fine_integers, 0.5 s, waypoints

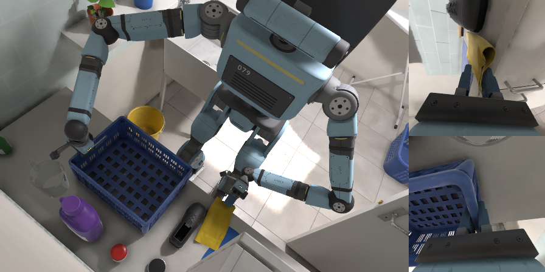R 659 -411 1007, 0 0 -100, 0 -100 0, 10. L 405 188 881, 97 0 -26, -26 0 -97, 24. Camera 935 116 2107, -52 -15 -84, -56 80 20
65906,-41089,100695,31413,6,-49,996,40538,18771,88142,-13964,13983,-10745,2398

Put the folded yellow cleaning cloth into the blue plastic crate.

65911,-41071,100702,31394,53,-16,20,41593,18850,88745,-13980,13976,-10760,2398
